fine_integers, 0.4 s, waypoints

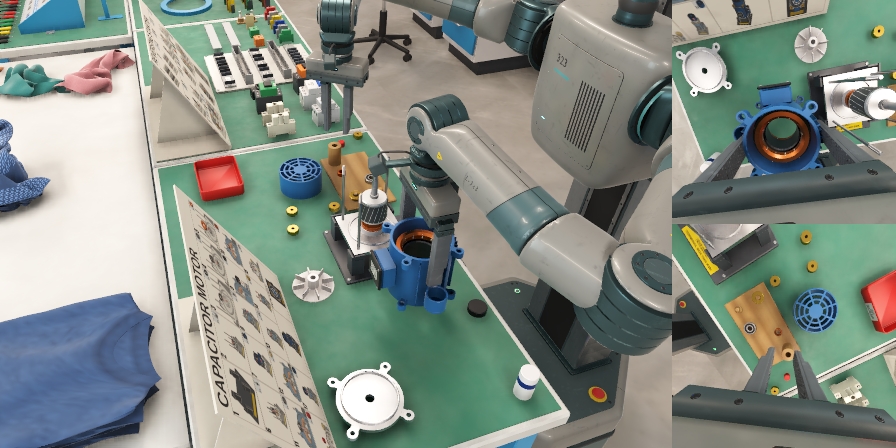R 518 -287 948, 0 0 -100, 79 -61 0, 35. L 519 164 954, -1 0 -100, -4 -100 0, 114. Base. Camera 878 769 1621, -24 -71 -66, -95 32 0
51793,-28717,94765,-28137,-13873,13,3454,51927,16410,95405,31363,-693,-149,11390,0,0,0

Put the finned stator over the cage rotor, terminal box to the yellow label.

51704,-28764,94796,-28132,-13870,-12,3454,52057,15559,103838,31301,1940,62,10392,-7,16,1
